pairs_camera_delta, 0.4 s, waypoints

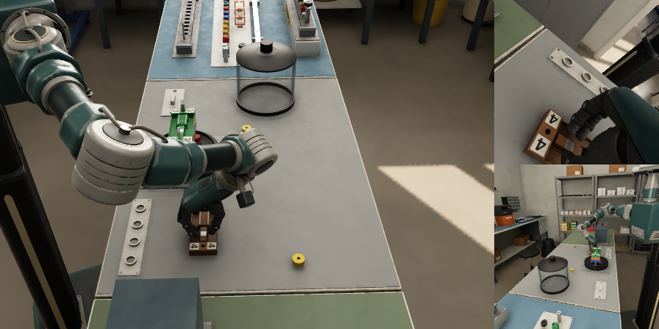R -93 138 1082, -1 77 64, -100 2 -3, 19, tips 15 30 124, 23 63 125, 6 64 125, -10 43 56, -22 42 51. Base. Camera 832, 0 -76 -65

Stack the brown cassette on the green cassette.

position x=-1 y=-24 z=+1 rotation rx=+0.3 ry=+0.7 rz=+0.0 grip=+49 thumb thumb_x=+0 thumb_y=-25 thumb_z=+1 index index_x=+0 index_y=+26 index_z=+1 middle middle_x=+0 middle_y=+25 middle_z=+1 ring ring_x=+0 ring_y=-3 ring_z=+7 little little_x=+1 little_y=-2 little_z=+6 | base forward=+0 left=+0 turn_left=+0.0
